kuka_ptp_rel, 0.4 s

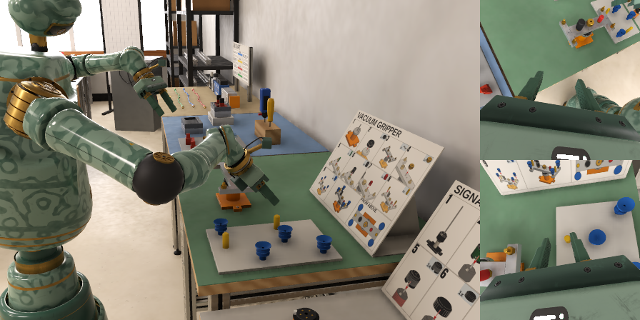R joints 71 50 -75 107 61 -79 -97, 591 -240 98, 64 2 -77, 3 -100 -1, 39. L joints 79 85 -62 134 -106 69 -15, 424 258 238, 44 -46 -77, -72 -70 1, 64. Torso joints 322. Base. Camera 151 -1218 555, 32 89 -32, 94 -34 0

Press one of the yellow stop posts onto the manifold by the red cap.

R: PTP_REL {A1 -2.60, A2 0.03, A3 -0.42, A4 -2.21, A5 -4.22, A6 3.00, A7 1.32}
